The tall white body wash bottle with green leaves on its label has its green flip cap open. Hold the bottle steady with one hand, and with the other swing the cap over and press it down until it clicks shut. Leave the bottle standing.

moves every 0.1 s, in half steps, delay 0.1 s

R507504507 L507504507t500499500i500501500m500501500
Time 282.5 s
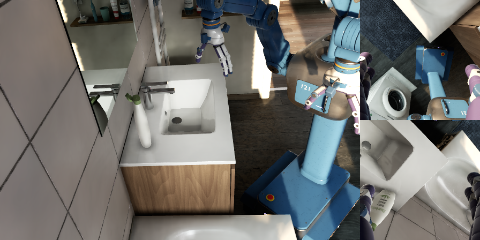C539 R517638498500600500567500426126t500425646i512574647m488574647e575613550 L592638414500600500433500574126t500575645i512426647m488426647e650613467

R499506508499502504500 L501498510498508502500t500488500i500512500m500512500
R483514508495506511500 L494496513499522506500
R465524511492510517500 L484496518499540510500t500489500i500511500m500511500
R454532515491512521500 L477494523500552514500t500492499i500511499m500511499
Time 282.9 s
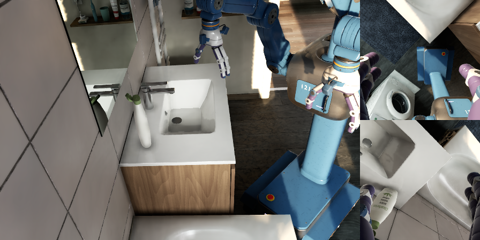C539 R514639498496600498565502424126t500425646i512574647m488574647e575612551 L591637415498600500441499581111t500565646i512437647m488437647e650613467

R442538516488516528500 L471492526498562516500t500494500i500511500m500511500
R435540515486518530500 L470492528495566519500t500494500i500510500m500510500
R429542514484518532500 L466492531493572519500t500494500i500505500m500505500
R430542516484518530500 L466490531491572519500t500497500i500501500m500501500
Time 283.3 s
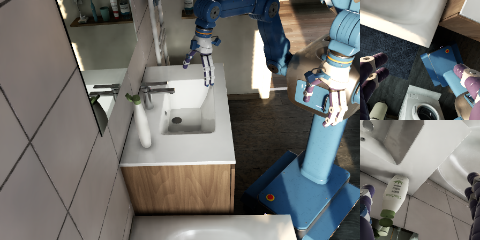C539 R500647500477597492555506417126t500425646i512574647m488574647e578609558 L583635420487599501482496598092t500557646i512448647m488448647e650612469

R428544516482518531500 L464492529489572520500t500497501i500506500m500506500
R427544514482518531500 L465492527487570522500t500498500i500501500m500501500
R426546516482516533500 L464490529485572522500t500499500i500501500m500501500
R428544516480516531500 L466488529483570523500t500490500i500506500m500506500
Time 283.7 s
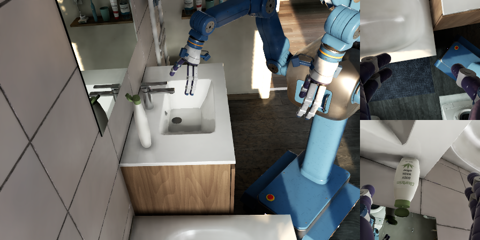C539 R484656502457589485543506410126t500425646i512574647m488574647e577608565 L574632424474597503533506594085t500553646i512451647m488451647e649612471

R426546516480516529500 L464490529479570523500t500498500i500499500m500499500
R422548517482514527500 L464490529477570523500i500498500m500498500
R425550514487510520500 L464490529475568522500t500503499
R432550507491506511500 L464490529473566522500
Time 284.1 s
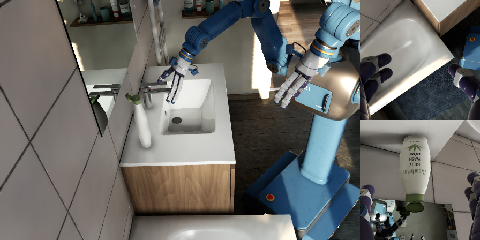C539 R468666504439577479534501406126t500425646i512574647m488574647e571609570 L565629429462592505571526566082t500550646i512451647m488451647e648611474

R448546501 L464492529471566524500
R463538497 L465492527469562524500
R480526499 L471490526469558523500
L477490523472550518500
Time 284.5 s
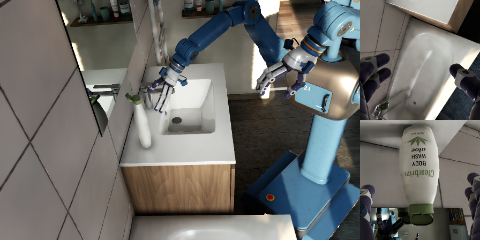C539 R457675504437575478532500405126t500425646i512574647m488574647e562615569 L556627434450586506585548521085t500551645i512450647m488450647e648610477

R503500504 L481492521478540515500
L484496516482530513500
L493500511489518508500
L501500508495508505500
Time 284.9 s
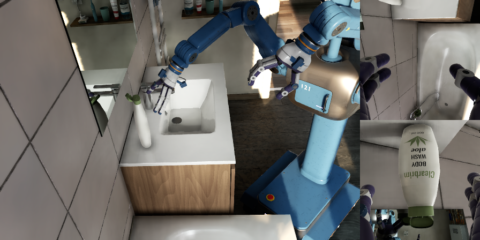C539 R457675503437574478532500405126t500425646i512574647m488574647e561616568 L551625437444582507582557491085t500551645i512450647m488450647e647610479

hold
L507502505500500500500
hold
hold
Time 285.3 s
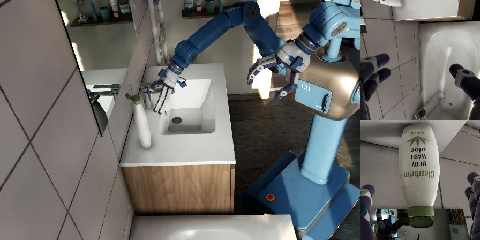C539 R457675503437574478532500405126t500425646i512574647m488574647e561616568 L550625437443582507581557488085t500551645i512450647m488450647e648610479

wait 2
R505498507
R505498509 L509500507
R505498507
hold
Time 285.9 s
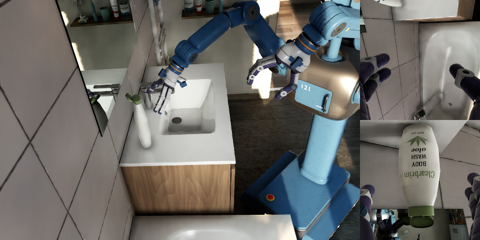C539 R457675504437574478532500405126t500425646i512574647m488574647e561615568 L550625437443582508581557489085t500551645i512450647m488450647e648610479

R505498505
hold
R503502506t500505500i500495500m500495500 Lt500492500i500506500m500506500
R494514503 Lt500486500i500512500m500512500
R484528500 Li500512500m500512500
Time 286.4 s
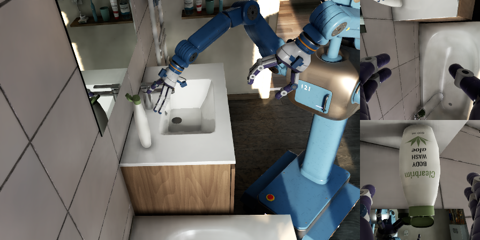C539 R457675504437574478532500405126t500428646i512571647m488571647e561615568 L551625438443582508581557489079t500548645i512452647m488452647e648610479

R471544496500502502500t500502501i500499501m500499501 Li500510500m500510500
R463558493t500508503i500494502m500494502 Li500505500m500505500
R458562490t500502501i500498501m500498501 Lt500498500
R458558490t500506501i500494501m500494501 Lt500492499i500506499m500506499
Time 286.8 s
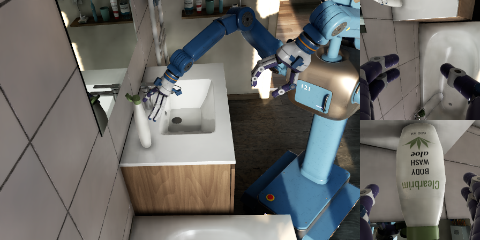C539 R450685502436574479532500405116t500433647i512567648m488567648e556620564 L551625437443582508581557489058t500538645i512463647m488463647e648610479

R465546493t500509501i500492501m500492501 Lt500498500i500502500m500502500
R473538496t500510502i500492501m500492501 Lt500501500i500501500m500501500
R484526500t500494498i500505498m500505498 Li500498500m500498500
R492516501t500490497
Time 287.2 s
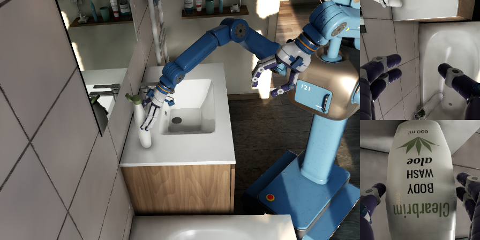C539 R442695499437574479532500405101t500441649i512559649m488559649e548628559 L551625438443582508581557489053t500535645i512466647m488466647e648610479

R499506504t500489497 Li500499500m500499500
Rt500496498
hold
hold
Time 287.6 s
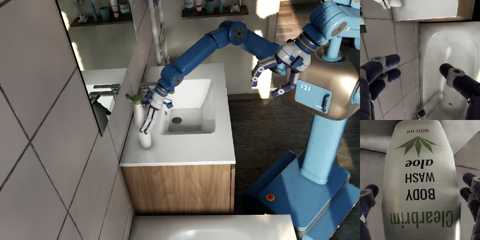C539 R441696499436574479532500405119t500431646i512567647m488567647e547631557 L551625437443582508581557489056t500537645i512464646m488464646e648610479

Rt500507500i500494500m500494500
Rt500513500i500488500m500488500
Ri500488500m500488500
Rt500508500i500489500m500489500
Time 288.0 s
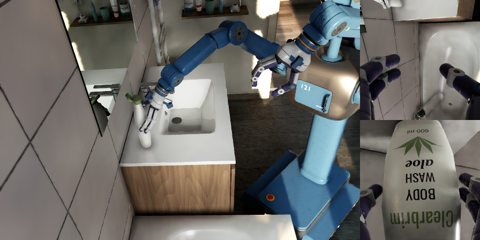C539 R441696499436574479532500405103t500440645i512560647m488560647e547631557 L551625438443582508581557489056t500537645i512464646m488464646e648610479

Rt500505500i500495500m500488500
Rt500492500i500501500m500488500
Rt500499501i500496500m500498500
Rt500511502i500488501m500493501
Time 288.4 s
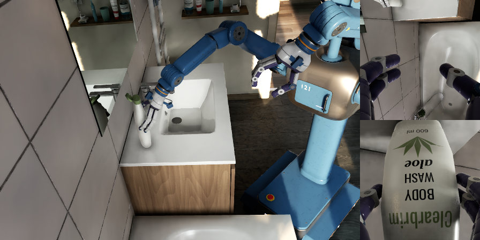C539 R441696498436574479532500405098t500439645i512557647m488551647e547631557 L551625437443582508581557489056t500537645i512464646m488464646e648610479

Rt500524502i500480501m500485501
Rt500525501i500479501m500481500
Rt500526499i500475499m500476498
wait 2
R505498507500502500500
hold
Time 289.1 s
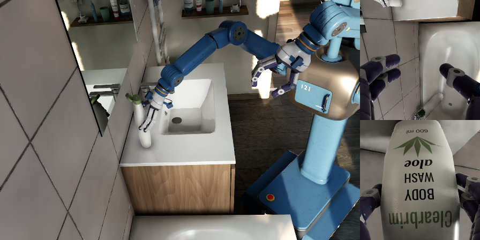C539 R441696498436574479532500405093t500442646i512554647m488550647e547631557 L551625437443582508581557489056t500537645i512464646m488464646e648610479

hold
R507486507 Lt500495500i500505500m500505500
R509474505500498500500
R520458497500494502500 Li500505500m500505500
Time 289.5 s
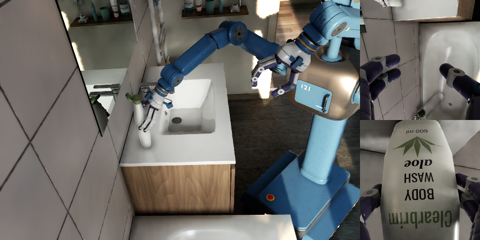C539 R441696499437575479531500405093t500442646i512554647m488550647e547631557 L551625437443582508581557489055t500536645i512465646m488465646e648610479

R539452491500488502500 Lt500495500i500505500m500505500
R564452479500480502500 Lt500495500i500505500m500505500
R581464471500472502500 Li500505500m500505500
R592474461500466500500 Lt500496500i500505500m500505500
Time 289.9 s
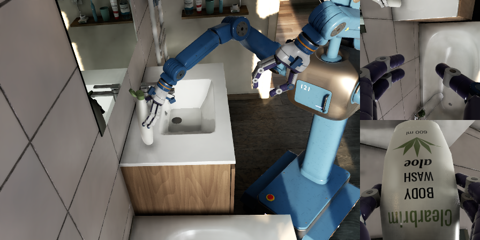C539 R447689495438574474540500408093t500442646i512554647m488550647e551625559 L550625437443582508581557489042t500530645i512471647m488471647e648610479

R593478459500464500500 Lt500496500i500505500m500505500
R597478456498462500500 Lt500496500i500505500m500505500
R599476458498462500500 Lt500496500i500505500m500505500
R597476458500462500500 Lt500496500i500505500m500505500
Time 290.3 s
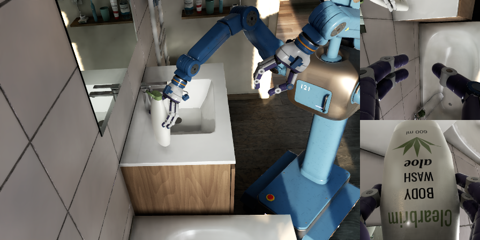C539 R465685485446574459561501421093t500442646i512554647m488550647e561617562 L550625437443582508581557489032t500525645i512477646m488477646e648610479

R595476459500462500500 Lt500496500i500505500m500505500
R595478457500462498500 Lt500496500i500505500m500505500
R595478455500462498500 Lt500496500i500505500m500505500
R595476455498460498500 Lt500496500i500505500m500505500
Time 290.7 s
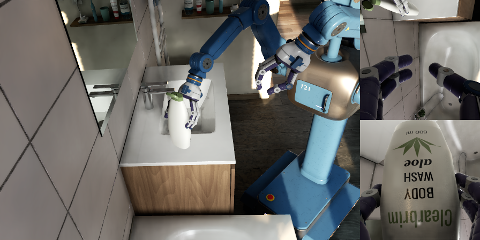C539 R484682476459574447580501439093t500442646i512554647m488550647e570611561 L550625437443582508581557489022t500521645i512482646m488482646e648610479

R599476454498460500500 Lt500496500i500505500m500505500
R599476454498460500500 Lt500496500i500505500m500505500
R597476454500460500500 Lt500496500i500505500m500505500
R599478454500460498500 Lt500496500i500505500m500505500
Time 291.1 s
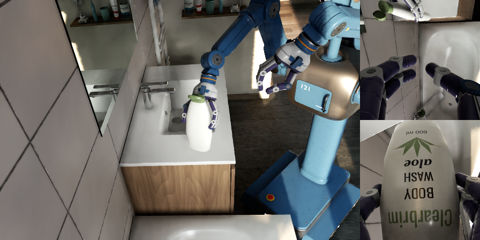C539 R503678466474574438593501462093t500442646i512554647m488550647e580608557 L550625437443582508581557489012t500516645i512488647m488488647e648610479

R599478454498460498500 Lt500496500i500505500m500505500
R597478454498460498500 Lt500496500i500505500m500505500
R593478455498462498500 Lt500496500i500504500m500504500
R583480460500466498500 Lt500496500
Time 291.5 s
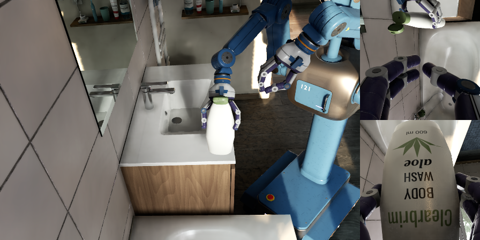C539 R522675456491574434599501488093t500442646i512554647m488550647e589608551 L550625437443582508581557489002t500511645i512493647m488493647e648610479

R572482468500472498500 Lt500496500
R559484476500476498500 Lt500498500
R544486482498482498500 Lt500495498i500505498m500505498
R527490492 Lt500488494i500511495m500511495
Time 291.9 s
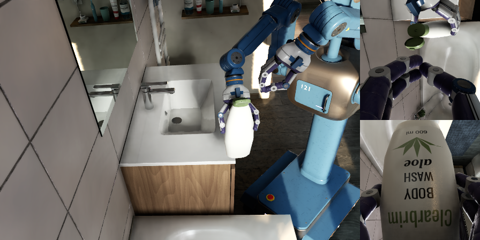C539 R536673448505575434600501508093t500442646i512554647m488550647e595609545 L551625437443582508581557489000t500507645i512495647m488495647e648610479

Lt500481489i500516492m500517492
R506494503500498500500 Lt500483490m500514492
Lt500490495i500508496m500508496
Lt500497499i500503499m500503499
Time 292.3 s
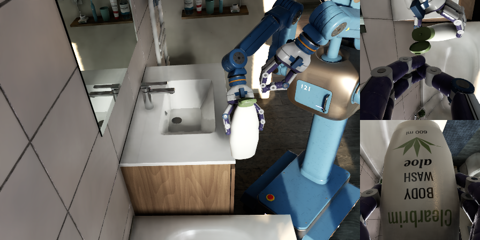C539 R539672447508574434599500512093t500442646i512554647m488550647e596610544 L550625437443582508581557489000t500504643i512499645m488500645e648610479

Lt500502501i500498501m500498501
Lt500502500i500499500
R507494505 Li500499500m500499500
L509500507
R507494505
Lt500499500
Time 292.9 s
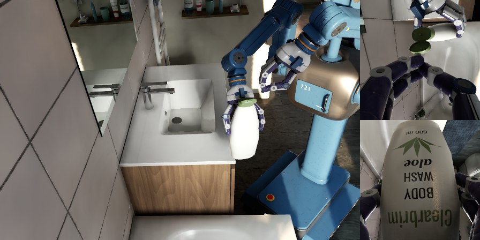C539 R539672447508574434599500512093t500442646i512554647m488550647e596610543 L551625437443582508581557489000t500507644i512497646m488498646e648610479

R507494505 L507500507i500501500
hold
L500506502m500501500
L488518489
L479534479
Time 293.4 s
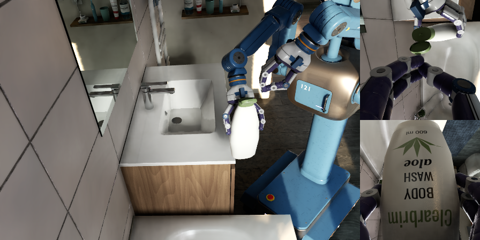C539 R539672447508574434599500512093t500442646i512554647m488550647e596610544 L550625437443582508581557489000t500506644i512498646m488497646e648610479

L472550470
L474554475t500499500
L481554491
L489542510
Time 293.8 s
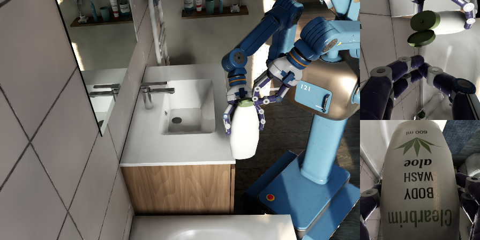C539 R539672447508574434599500512093t500442646i512554647m488550647e596610544 L544634431444582508581557489000t500506644i512498646m488498646e642614474

L495526525i500501499m500501499
L499504535
L501488538
Rt500527500m500479499 L502480540
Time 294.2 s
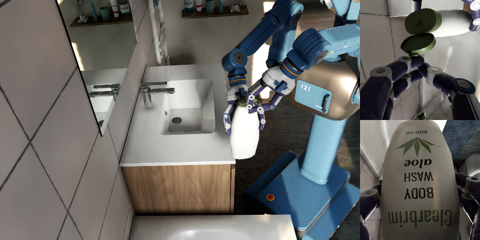C539 R539672447508574434599500512093t500442646i512554647m488550647e596610544 L541640433443582508581557489000t500506645i512498646m488498646e642614477

L504478542
L504482546
L503486548
L500492546
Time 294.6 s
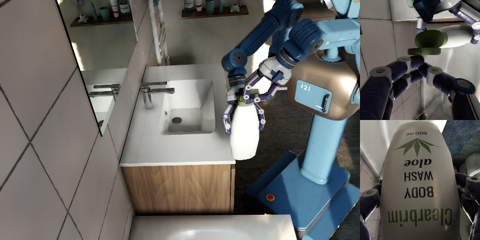C539 R539672447508574434599500512093t500442646i512554647m488550647e596610544 L540636441443582507581557489000t500506644i512498646m488498646e642613482

L502500542
L503508534
L505516523
L508518511
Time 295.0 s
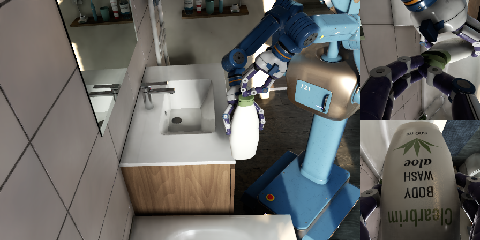C539 R539672447508574434599500512093t500442646i512554647m488550647e596610544 L539636448443582507581557489000t500506644i512497646m488498646e642612488

L507518505
L506516503t500496498i500504498m500504498
L505514503t500489494i500511495m500510495
L505512503t500482490i500517491m500517491
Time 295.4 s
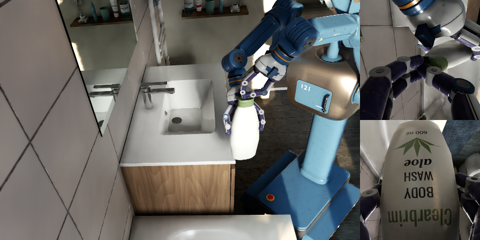C539 R539673447508575434599500512093t500442646i512554647m488550647e596610543 L539638449443582507581558489000t500504643i512497646m488497646e643611490

L505508503
Lt500487493i500514493m500515493
Lt500492495i500511495m500511495
Lt500496498i500507497m500508497
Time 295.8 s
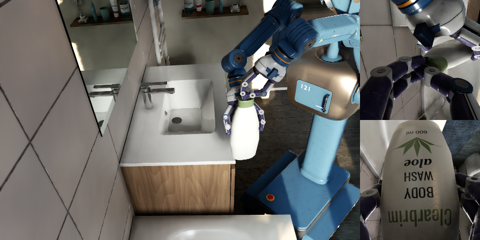C539 R539673447508574434599500512093t500442646i512554647m488550647e596610543 L539639448443582507581558488000t500501642i512499645m488498645e643611490

L509496505t500502501i500501500m500501500
L517480504t500530510i500474508m500476507
R499492510498502502500 L531462502t500559508i500445506m500450507
R490498516500506500500 L548448499t500562504i500431499m500440503
R475498522500512500500 L568450497t500557496i500450495m500455498
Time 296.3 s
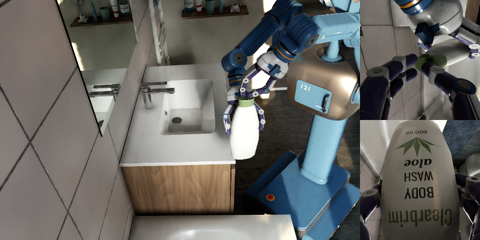C539 R539672447507574434599501512093t500442646i512554647m488550647e596609544 L541635448443582507581558488022t500518650i512478653m488480652e644611489

R464502529500518500500 L582456495t500533491i500471493m500468493
R454506535500522500500 L588464494t500516494
R447506538500526500500 L580474493t500506498m500489496
R433510544502530500500 L568478495
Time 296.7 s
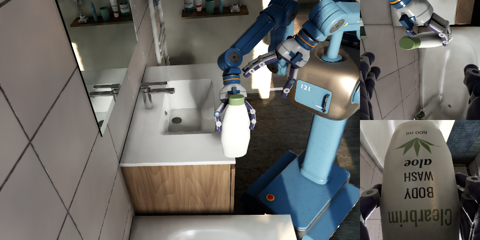C539 R531673451500574433600501501093t500442646i512554647m488550647e593608547 L555626446443582508581558489126t500575645i512428648m488431648e654606490

R424512547502534500500 L548484497502502498500t500499500
R414514550500536500500 L532488500
R410514553500538500500 L519486503t500499500
R411512555502540500500
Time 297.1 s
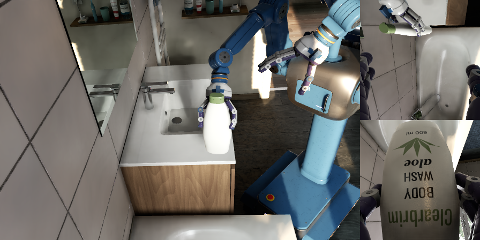C539 R514676460486574435598499478093t500442646i512554647m488550647e584608554 L565624444444582509582557489126t500576645i512426647m488426647e661604489

R411510555502540502500
R411512555502540502500
R408514553502540502500
R408512553502542502500
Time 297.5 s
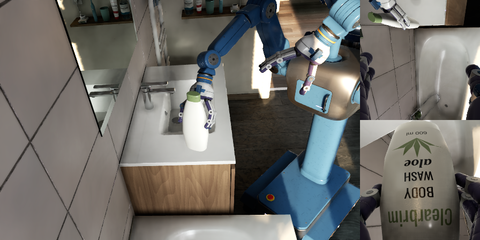C539 R495680470470575441588499453093t500442646i512554647m488550647e574610559 L565624444444583509582556489126t500576645i512426647m488426646e661604489

R409512555502542502500
R411510555502540502500
R411510555502540502500
R411512555502542502500
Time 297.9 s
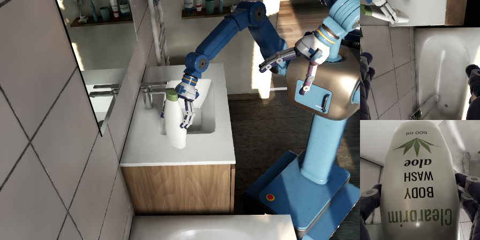C539 R475684480456576452572499431093t500442646i512554647m488550647e565614562 L565624444444583509582556489126t500576645i512426647m488426646e661604489

R411512555502540502500
R414510552502538502500
R424508549502536502500
R435510543500532502500
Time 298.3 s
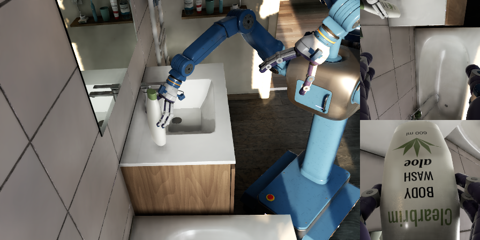C539 R455687491445577466551499414093t500442646i512554647m488550647e555622560 L565624444444583509582556489126t500576645i512426647m488426646e661604489

R447514538500528502500
R462520530502520502500
R481526521502514502500
R494526513
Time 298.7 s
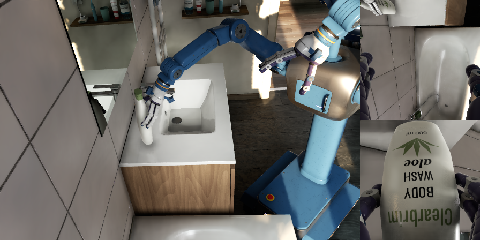C539 R442691498440577477534499406093t500442646i512554647m488550647e548629557 L565624444444583509582556489126t500576645i512426647m488426646e661604489

R503518510
R507508507
R509500507
hold
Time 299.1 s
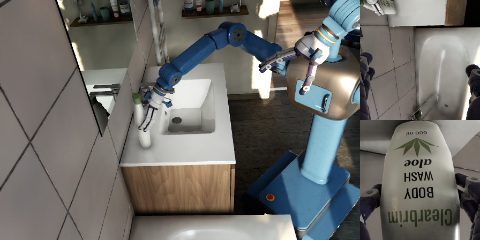C539 R440696498439576479532500405093t500442646i512554647m488550647e546632557 L565624444444583509582556489126t500576645i512426647m488426646e661604489

hold
hold
R507496507
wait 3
R505498507t500517501i500486501m500487500
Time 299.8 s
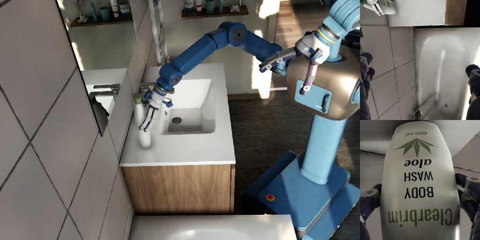C539 R441696498439577479532500405093t500442646i512554647m488550647e547631556 L565624444444583509582556489126t500576645i512426647m488426646e661604489

Rt500503500i500498500m500498500
Rt500498500i500502500m500502500
Rt500496500i500504500m500504500
Rt500493500i500507500m500510500
